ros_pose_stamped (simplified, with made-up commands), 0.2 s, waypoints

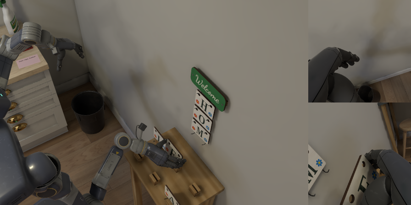R 581 -354 166, 86 -18 -47, -20 -98 0, 96, tips 15 -11 122, 21 111 120, 4 108 123, -12 110 120, -27 102 103. L 455 158 425, 0 0 -100, -100 0 0, 96, tips 15 12 123, 21 -106 124, 4 -106 125, -13 -107 122, -28 -104 102. Base. Camera -23 -852 1428, 44 46 -77, 72 -70 0
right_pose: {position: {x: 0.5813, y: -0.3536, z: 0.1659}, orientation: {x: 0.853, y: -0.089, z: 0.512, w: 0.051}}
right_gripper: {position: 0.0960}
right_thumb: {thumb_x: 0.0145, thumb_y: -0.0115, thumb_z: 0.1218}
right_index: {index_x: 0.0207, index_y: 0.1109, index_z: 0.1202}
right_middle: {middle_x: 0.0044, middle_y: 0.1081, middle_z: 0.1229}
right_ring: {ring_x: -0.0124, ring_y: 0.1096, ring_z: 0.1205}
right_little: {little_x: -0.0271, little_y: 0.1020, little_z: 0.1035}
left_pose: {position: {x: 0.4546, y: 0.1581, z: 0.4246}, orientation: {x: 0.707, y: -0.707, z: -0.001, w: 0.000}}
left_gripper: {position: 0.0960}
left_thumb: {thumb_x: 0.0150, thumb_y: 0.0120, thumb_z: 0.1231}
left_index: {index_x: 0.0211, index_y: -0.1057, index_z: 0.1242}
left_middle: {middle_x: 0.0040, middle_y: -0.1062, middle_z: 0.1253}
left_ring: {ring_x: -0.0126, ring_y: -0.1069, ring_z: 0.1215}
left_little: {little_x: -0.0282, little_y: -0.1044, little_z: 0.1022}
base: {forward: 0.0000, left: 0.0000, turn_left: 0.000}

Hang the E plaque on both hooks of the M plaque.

right_pose: {position: {x: 0.6306, y: -0.3645, z: 0.1601}, orientation: {x: 0.866, y: -0.091, z: 0.489, w: 0.048}}
right_gripper: {position: 0.0906}
right_thumb: {thumb_x: 0.0136, thumb_y: -0.0020, thumb_z: 0.1237}
right_index: {index_x: 0.0208, index_y: 0.1027, index_z: 0.1231}
right_middle: {middle_x: 0.0043, middle_y: 0.1066, middle_z: 0.1231}
right_ring: {ring_x: -0.0122, ring_y: 0.1072, ring_z: 0.1210}
right_little: {little_x: -0.0279, little_y: 0.1046, little_z: 0.1014}
left_pose: {position: {x: 0.4542, y: 0.1584, z: 0.4247}, orientation: {x: 0.707, y: -0.707, z: -0.001, w: 0.000}}
base: {forward: 0.0001, left: 0.0000, turn_left: 0.000}
